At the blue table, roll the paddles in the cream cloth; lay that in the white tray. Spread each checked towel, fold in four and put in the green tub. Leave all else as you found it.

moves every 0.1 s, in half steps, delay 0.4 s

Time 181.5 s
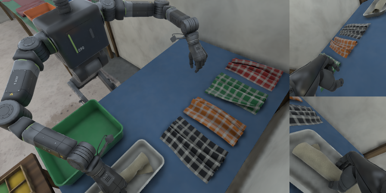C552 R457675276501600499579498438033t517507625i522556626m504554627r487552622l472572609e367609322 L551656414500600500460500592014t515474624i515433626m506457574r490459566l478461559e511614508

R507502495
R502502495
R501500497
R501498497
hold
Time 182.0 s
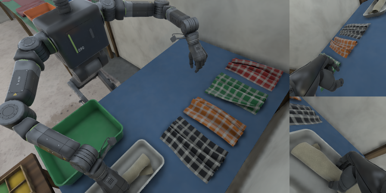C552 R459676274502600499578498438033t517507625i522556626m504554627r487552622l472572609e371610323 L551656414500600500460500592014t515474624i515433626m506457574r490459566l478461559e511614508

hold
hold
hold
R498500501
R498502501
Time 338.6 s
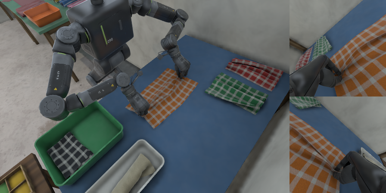C552 R479679363500600500572500431000t515536625i517550625m506545564r490543557l478541552e393625339 L535679422500600500428500569000t513464625i517450625m506456565r490458557l478459552e542637515

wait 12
R499500498 L501500502
R499496498 L501496502500498500500
R500488500498498501500e502488495 L500488500
R498478501 L498478501
R499470503 L496470502
R499468503500498500500 L495468504500498500500
R499466503 L497466503
R498464501 L496464502500498500500
R498458501 L494460502
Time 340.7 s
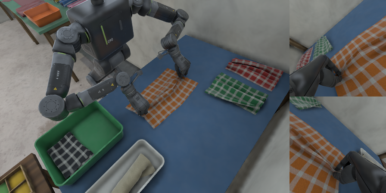C552 R479677363500600500573500432000t515536625i517550625m506545564r490543557l478541552e393623338 L535677422500600500427500569000t513463625i517450625m506456565r490458557l478459552e543636515

R497454503500498500500 L493454505
R497444503 L493444505500498500500
R497438503 L494438507
R497434503e505466491 L492434506e517472482
R497434503500498500500 L492434506
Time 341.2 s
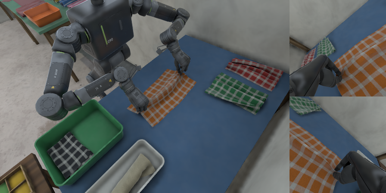C552 R479668363500600500574500432000t515536625i517550625m506545564r490543557l478541552e393619337 L534669423500600500426500568000t513463625i517450625m506456565r490458557l478459552e544633513

R497438503 L492438506
R495444504 L492444508
R497458503 L493458505500498500500
R499470503 L497470503
hold
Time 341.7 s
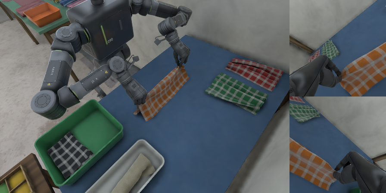C552 R478654364500600500575500433000t515536625i517550625m506545564r490543557l478541552e394612335 L532654424500600500426500567000t513463625i517450625m506456565r490458557l478459552e547628509

L499492503
R498498501 L498498501
hold
hold
hold
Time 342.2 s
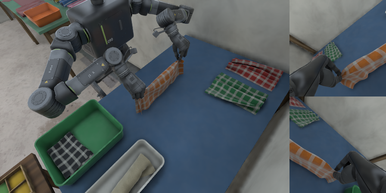C552 R478646365500600500575500434000t515536625i517550625m506545564r490543557l478541552e396609335 L531646425500600500425500566000t513463625i517450625m506456565r490458557l478459552e549625507

hold
hold
R499498503
hold
hold
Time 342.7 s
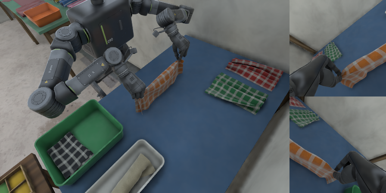C552 R478646365500600500575500434000t515536625i517550625m506545564r490543557l478541552e395609335 L531646425500600500425500566000t513463625i517450625m506456565r490458557l478459552e549625507

hold
hold
hold
hold
hold
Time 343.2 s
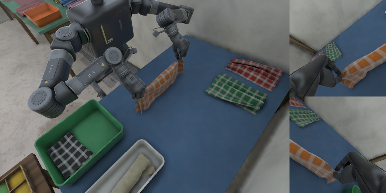C552 R478646365500600500575500434000t515536625i517550625m506545564r490543557l478541552e396609335 L531646425500600500425500566000t513463625i517450625m506456565r490458557l478459552e549625507

hold
hold
hold
R502502499 L502504499
R505510496501500502500 L506510498501500502500
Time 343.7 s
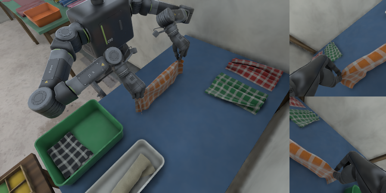C552 R478646365500600500575500434000t515536625i517550625m506545564r490543557l478541552e396609335 L531646425500600500425500566000t513463625i517450625m506456565r490458557l478459552e549625507

R509520490 L510520494
R512526486503500503500 L514526492503500503500
R514530486 L517530489503500503500
R515528485503500503500 L518528486503500503500
R519526483503500503500 L519524483503500503500
R523522482504500505500 L523522482504500505500
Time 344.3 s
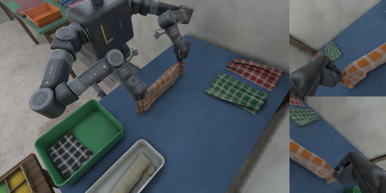C552 R479649363499600501575501434000t515536625i517550625m506545564r490543557l478541552e396611335 L533650424499600501425498566000t513463625i517450625m506456565r490458557l478459552e548627507

R526520479507500506500 L526520479505500507500
R529518475508500508500 L529520475506500508500
R530518473508500508500e522500500 L531518474508500508500
R531520474506500508500e526498500 L531520474508500508500
R529524475506500508500 L527524476508500508500
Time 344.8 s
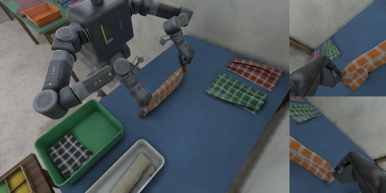C552 R484656359495600505575507434000t515536625i517550625m506545564r490543557l478541552e398613336 L538656420495600505425493566000t513463625i517450625m506456565r490458557l478459552e547628506

R526528479508500510500 L526528479506500508500
R524532479508500510500 L524532479506500510500
R526532479508500510500 L526534479508500510500
R526534479508500510500 L526534479508500510500
R525534477509500511500 L525534477509500511500
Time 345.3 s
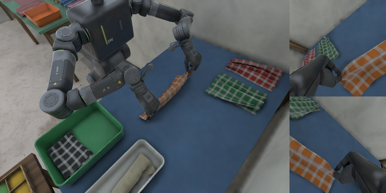C552 R491662352487599511574517435000t515536625i517550625m506545564r490543557l478541552e404614336 L545662413488599511426483565000t513463625i517450625m506456565r490458557l478459552e547629500

R527534476511500511500 L527532476512500512500
R529532475512500512500 L529532475512500512500
R529528477512500512500 L529528475512500512500
R526524479510500513500 L526526479509500511500
R521516483508500510500 L521518483508500510500
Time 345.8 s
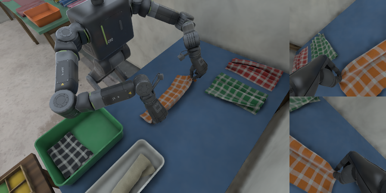C552 R497671347478596519572529437000t515536625i517550625m506545564r490543557l478541552e412617338 L552671408478596519428471563000t513463625i517450625m506456565r490458557l478459552e546631492

R515512485505500507500 L516512487505500507500
R511508489 L513506490503500503500
R508506492501500502500 L508504492
hold
L500500500500500500500
